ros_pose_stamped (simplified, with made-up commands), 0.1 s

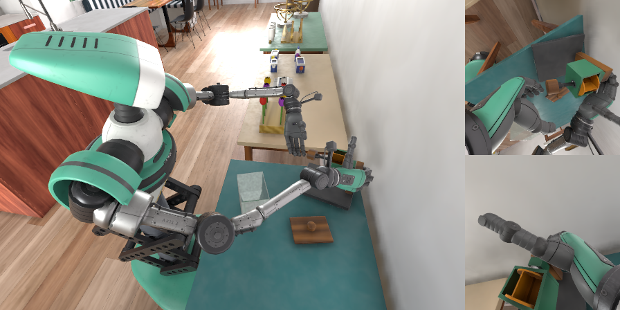R 750 124 888, 30 83 -48, 94 -34 -1, 50, tips 123 15 40, 21 79 125, 4 80 126, -12 79 122, -28 80 109. L 579 195 919, 17 -98 -9, -3 -9 100, 75, tips 15 -2 125, 21 -92 126, 4 -91 125, -12 -92 121, -27 -93 108. Base. Camera 466 -488 1512, -17 71 -69, 98 16 -8
right_pose: {position: {x: 0.7497, y: 0.1241, z: 0.8880}, orientation: {x: -0.705, y: -0.490, z: -0.417, w: 0.297}}
right_gripper: {position: 0.0496}
right_thumb: {thumb_x: 0.1234, thumb_y: 0.0148, thumb_z: 0.0396}
right_index: {index_x: 0.0207, index_y: 0.0793, index_z: 0.1255}
right_middle: {middle_x: 0.0037, middle_y: 0.0796, middle_z: 0.1257}
right_ring: {ring_x: -0.0124, ring_y: 0.0793, ring_z: 0.1219}
right_little: {little_x: -0.0277, little_y: 0.0803, little_z: 0.1088}
left_pose: {position: {x: 0.5791, y: 0.1948, z: 0.9188}, orientation: {x: 0.736, y: 0.044, z: 0.073, w: 0.672}}
left_gripper: {position: 0.0749}
left_thumb: {thumb_x: 0.0147, thumb_y: -0.0017, thumb_z: 0.1246}
left_index: {index_x: 0.0206, index_y: -0.0917, index_z: 0.1258}
left_middle: {middle_x: 0.0040, middle_y: -0.0914, middle_z: 0.1254}
left_ring: {ring_x: -0.0124, ring_y: -0.0923, ring_z: 0.1212}
left_little: {little_x: -0.0274, little_y: -0.0929, little_z: 0.1079}
base: {forward: 0.0000, left: 0.0000, turn_left: 0.000}

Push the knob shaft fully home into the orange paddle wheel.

right_pose: {position: {x: 0.7475, y: 0.1266, z: 0.8883}, orientation: {x: -0.704, y: -0.491, z: -0.417, w: 0.298}}
right_gripper: {position: 0.0478}
right_thumb: {thumb_x: 0.1236, thumb_y: 0.0147, thumb_z: 0.0396}
right_index: {index_x: 0.0207, index_y: 0.0771, index_z: 0.1254}
right_middle: {middle_x: 0.0037, middle_y: 0.0773, middle_z: 0.1257}
right_ring: {ring_x: -0.0122, ring_y: 0.0776, ring_z: 0.1218}
left_pose: {position: {x: 0.5797, y: 0.1966, z: 0.9224}, orientation: {x: 0.745, y: 0.050, z: 0.084, w: 0.660}}
left_gripper: {position: 0.0750}
left_thumb: {thumb_x: 0.0148, thumb_y: -0.0025, thumb_z: 0.1246}
left_middle: {middle_x: 0.0041, middle_y: -0.0911, middle_z: 0.1252}
left_little: {little_x: -0.0275, little_y: -0.0927, little_z: 0.1079}
base: {forward: 0.0001, left: 0.0001, turn_left: 0.001}
